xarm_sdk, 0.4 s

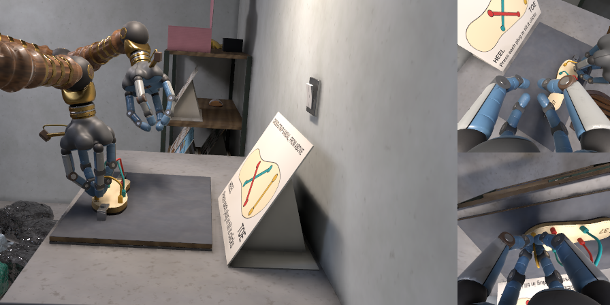R 643 -53 73, 19 1 -98, 81 56 16, 2, tips 0 -13 178, 13 0 178, 1 9 180, -8 -2 182. L 762 127 212, 29 -51 -81, -33 -85 42, 29, tips 0 24 179, 25 0 179, 0 -24 179, -24 0 179. Camera 886 -1251 468, 6 97 -23, 100 -4 7
right.set_servo_cartesian([642.8, -53.2, 72.7, 170.7, 5.7, 123.7])
right.set_gripper_position(9)
right.move_thumb(0.0, -12.9, 177.5)
right.move_index(12.9, 0.0, 178.3)
right.move_middle(1.3, 8.9, 179.9)
right.move_ring(-8.2, -1.6, 182.4)
left.set_servo_cartesian([761.6, 127.4, 212.2, 152.7, -24.6, -9.2])
left.set_gripper_position(127)
left.move_thumb(0.0, 24.4, 179.0)
left.move_index(25.0, 0.0, 179.0)
left.move_middle(0.1, -24.4, 179.0)
left.move_ring(-24.3, 0.1, 178.9)

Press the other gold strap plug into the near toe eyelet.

right.set_servo_cartesian([641.0, -52.7, 60.4, 172.3, 4.8, 123.8])
right.set_gripper_position(0)
right.move_thumb(0.0, -10.2, 176.1)
right.move_index(5.9, -0.3, 174.8)
right.move_middle(0.2, -1.9, 173.7)
right.move_ring(3.5, -0.1, 176.5)
left.set_servo_cartesian([761.7, 127.5, 211.9, 152.6, -24.6, -9.2])
left.set_gripper_position(128)
left.move_thumb(0.0, 24.2, 179.2)
left.move_index(24.8, -0.1, 179.2)
left.move_middle(0.0, -24.6, 179.0)
left.move_ring(-24.2, 0.0, 179.0)
